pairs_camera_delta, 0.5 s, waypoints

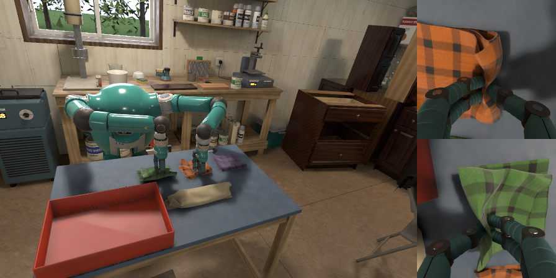R -220 150 1046, -12 88 45, -43 -46 78, 0, tips 0 -7 143, 12 8 145, -12 9 145. L -49 164 1134, -14 84 52, 41 53 -74, 2, tips 0 9 143, 12 -10 145, -12 -10 145. Base. Camera 689, 11 -88 -46

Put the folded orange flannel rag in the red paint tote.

R: position x=+0 y=-4 z=-1 thumb thumb_x=+0 thumb_y=+18 thumb_z=-10 index index_x=+0 index_y=-15 index_z=-7 middle middle_x=+0 middle_y=-15 middle_z=-7 | L: position x=+1 y=-6 z=-2 rotation rx=-0.8 ry=+0.2 rz=-0.6 grip=-2 thumb thumb_x=+0 thumb_y=-18 thumb_z=-9 index index_x=+0 index_y=+14 index_z=-6 middle middle_x=+0 middle_y=+15 middle_z=-6 | base forward=+0 left=+0 turn_left=+0.0
